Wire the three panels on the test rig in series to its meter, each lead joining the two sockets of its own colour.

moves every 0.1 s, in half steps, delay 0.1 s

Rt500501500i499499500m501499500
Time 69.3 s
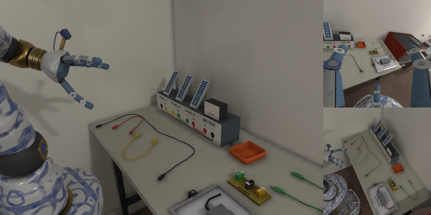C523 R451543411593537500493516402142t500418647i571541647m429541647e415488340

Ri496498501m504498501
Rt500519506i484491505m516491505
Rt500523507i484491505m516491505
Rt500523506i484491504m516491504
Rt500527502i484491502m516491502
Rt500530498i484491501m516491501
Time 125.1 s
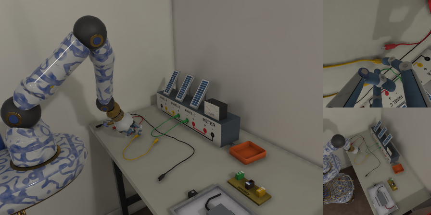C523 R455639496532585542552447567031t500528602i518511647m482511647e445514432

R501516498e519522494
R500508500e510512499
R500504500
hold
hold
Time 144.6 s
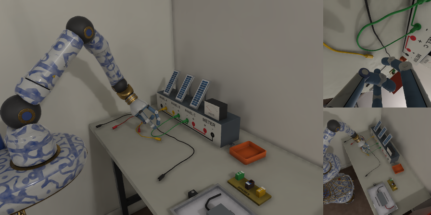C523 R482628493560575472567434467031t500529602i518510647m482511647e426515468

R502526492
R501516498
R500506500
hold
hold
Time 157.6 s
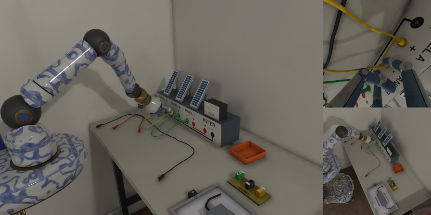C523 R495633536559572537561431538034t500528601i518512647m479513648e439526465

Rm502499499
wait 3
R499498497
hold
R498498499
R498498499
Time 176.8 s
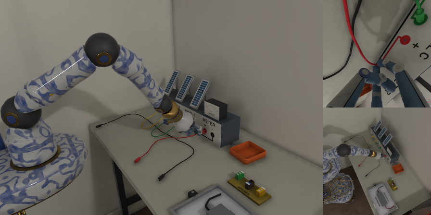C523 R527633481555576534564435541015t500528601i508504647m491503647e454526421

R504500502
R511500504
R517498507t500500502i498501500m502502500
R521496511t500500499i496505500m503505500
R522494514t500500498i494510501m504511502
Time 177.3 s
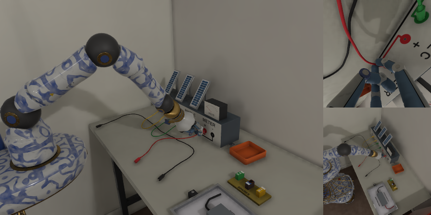C523 R529633482555576534565435541015t500528601i509499646m491498646e455526423

R522494514i495511502m503512503
R522496514501502498500i498513503m501514504
R524496515t500500501i500514504m499515505
hold
hold
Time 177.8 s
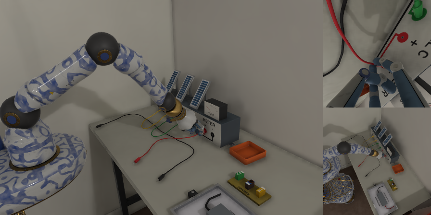C523 R531632483555577534565436540018t500528599i509493645m491493645e454526427

R522498514
R524498515
hold
hold
hold
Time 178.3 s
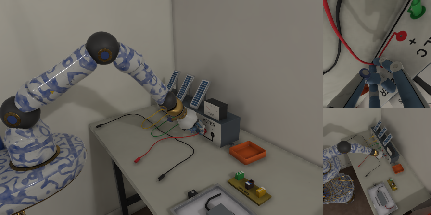C523 R532632483555577534565436540018t500528600i509493645m491493645e454525428

hold
R515504510
R507504504
R496508498
R489508494
R486506492t500500501i498507500m504507499
R491504495t500500502i496506498m506507497
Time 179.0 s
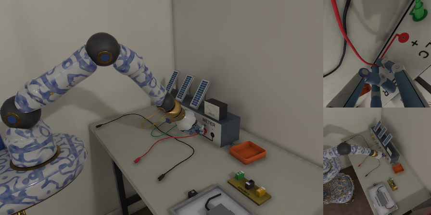C523 R530633482555576534565435540016t500528600i509503648m490503648e455526424

Ri495503497m506505497
Rt500500499i493499496m507502496
Rt500500497i490495494m510497494
Ri488491493m513493493
hold
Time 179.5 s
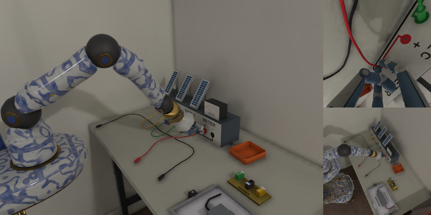C523 R528634481555576534565435540020t500528600i509508648m490508648e455526421

Ri506505499m493505500
Rt500500501i504507499m495506499
Rt500500502i503509499m496507499
Rt500500502i507506501m494505500
Rt500500502i506501501m496500500
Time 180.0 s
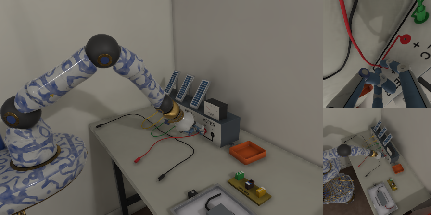C523 R528634481555576534565435540026t500528600i512511646m487511646e455526421

Rt500500502i505498501
Rm498497500
Ri501498500
hold
hold
R493488496
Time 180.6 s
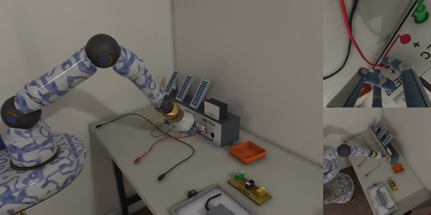C523 R528634481555576534565435540031t500528603i518511647m482510646e455526421

R485476490
R468470480500502500500
R454470475500506500500
R446482473499520502500e474464488
R444494477501536503500e477468513
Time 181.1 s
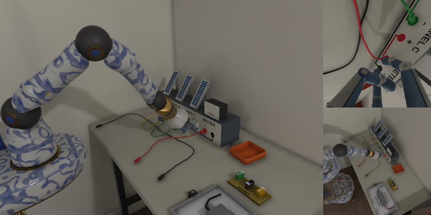C523 R521627476557576532566435537031t500528602i518511647m482510646e451520417

R442502485501554503500
R441504486499566502500
R441504486498574504500
R443502487498576504500
R443502487498576504500
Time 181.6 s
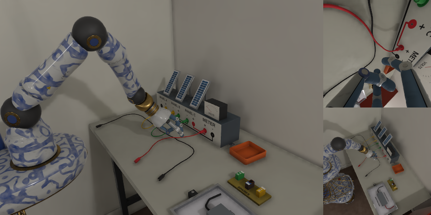C523 R506627471565576498576435496031t500528602i518511647m482510646e446514426

R445502488498576504500
R448502487498576504500
R448502487500576504500
R449502486500576504500
R451500485498576504500e513528526
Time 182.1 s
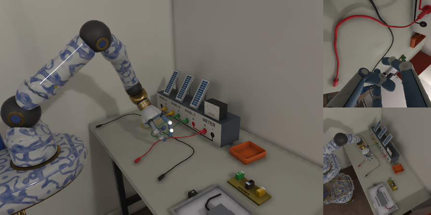C523 R492627466547577458557437447031t500528603i518511647m482510646e446518439

R455502482498576504500e518530517
R456502481501576503500e516526509
R456500481501576503500e515522501
R457500479501574503500e515520494
R458500477499574502500e507508495
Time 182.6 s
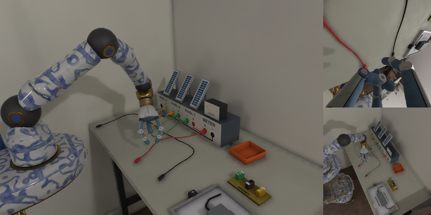C523 R479627460509578439510438422031t500528602i518511647m482510646e450524443

R459500475499574502500e495496504
R461500476501570503500e482482515
R466500479502562501500e475476525
R476508485500546500500e481486526
R487516491500528500500e490500522
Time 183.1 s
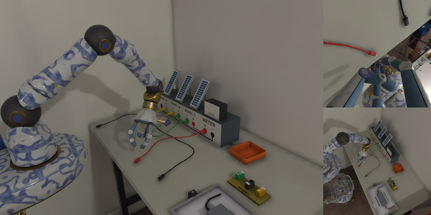C523 R468627453471579446462439431031t500528602i518511647m482510646e447521445

R493524496e498508517
R496524498e503512515
R498516499500500500500e501508510
R500506500
hold
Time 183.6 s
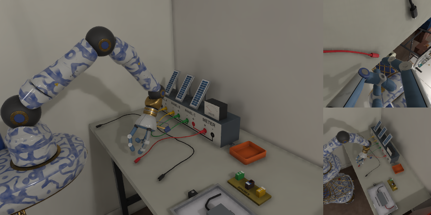C523 R466632452466579449457438434031t500528603i518511647m482510646e447523449

hold
R503508499
R504518497500498500500e502510513
R504526497e499514522
R503532499e499518527
R501530498e500518525
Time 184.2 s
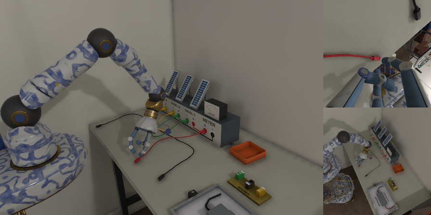C523 R467636452466579448457438434031t500528603i518511647m482510646e447525452

R501524498e499514518
R500516500e497508514
R500508500e495504513
R500504500500498500500e496500507
hold
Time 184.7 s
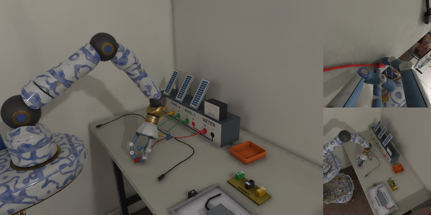C523 R467641452467579448457438434031t500528602i518511647m482510646e447528457

hold
hold
Ri493496500m507496501
Ri486492493m514492493
Ri498498500m514492493
Ri487492493m513492492
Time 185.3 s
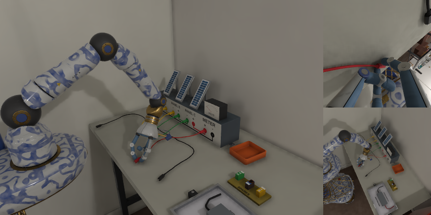C523 R467641452467579448458438433024t500528602i514509646m487508647e446528457

Ri486493492m514493492
Ri486493492m514495491
Rm515496491
Ri488496493
Ri488496494
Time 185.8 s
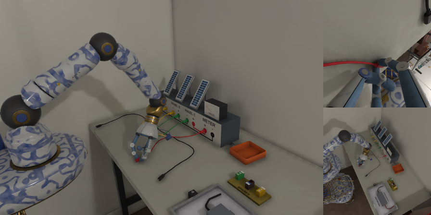C523 R467641452467579448458438434019t500528603i512505644m489503643e446528457

Rt500500498
Rt500500497i488497494
hold
R500500500
R500492500
R500478500e485484506
R500448500e465464518
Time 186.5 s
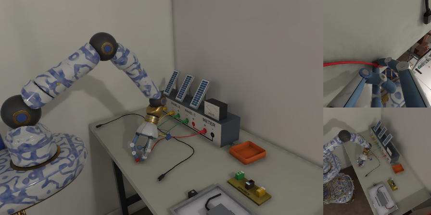C523 R467641452467579448458438433019t500528600i513504644m490502643e446528457

R503422504500496500500e454450514
R508418511500484500500
R515430518500470500500
R525456530498452499500
R531482540498438499500
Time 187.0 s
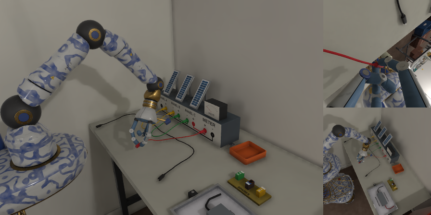C523 R469623454473579445466439429019t500528600i513504644m490502643e436517459

R535496544500430500500
R538500543500426500500
R539500542501424498500e475488512
R537500541501424498500e477484504
R538500539501424498500e478482499
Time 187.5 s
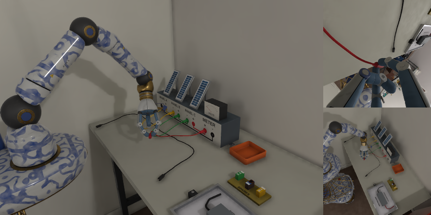C523 R480621465511579440515439423019t500528600i513504644m490502643e429515465

R539500537501424498500e477480496
R542500536501424498500e480478491
R543498535502426496500e484478487
R544498533501424498500
R545498531501424498500
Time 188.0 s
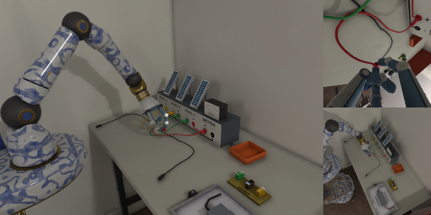C523 R492621476548579461562438451019t500528600i513504644m490502643e424510464

R549500531501424498500
R551498532503424499500
R552498530503424499500e520494468
R551498528503426499500e541500450
R551498528503428499500
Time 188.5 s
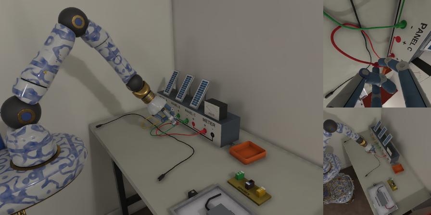C523 R504621486562579501579438503019t500528600i513503644m490502643e425507458

R547498526503436499500
R541500520503454499500
R534506516503470499500
R525516513
R520522509502496501500
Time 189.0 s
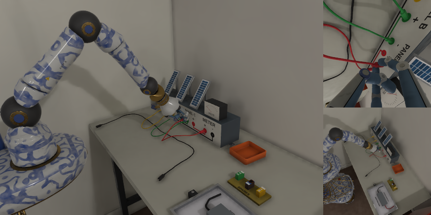C523 R515622494553579531568438541019t500528600i513503644m490502643e439511443

R511516506
hold
hold
hold
hold
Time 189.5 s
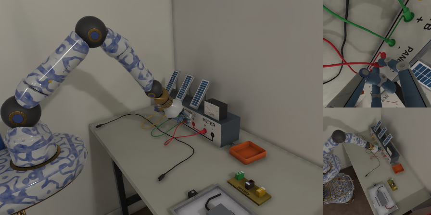C523 R517625495552579532567439542019t500528600i513503644m490502643e443515443

R501506503500498500500t500500502
R499514506500494500500
R501524507500492500500
R502530508501490498500t500500499
R504526509501492498500t500499498
R503518506500494500500
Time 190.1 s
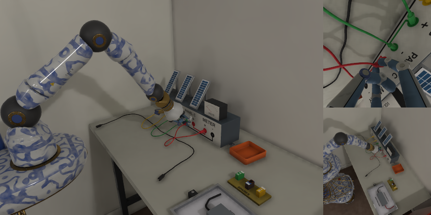C523 R517630497551579535564438545019t500528601i513503644m490502643e447519440

R503510506500496500500
R504504505
R507500504
R507500504
R508500507
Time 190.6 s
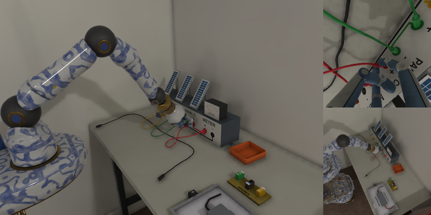C523 R519633499550579537563438547018t500527599i513503644m490502643e449522440

R510500508
R513498509
R514496508
R510496508
hold
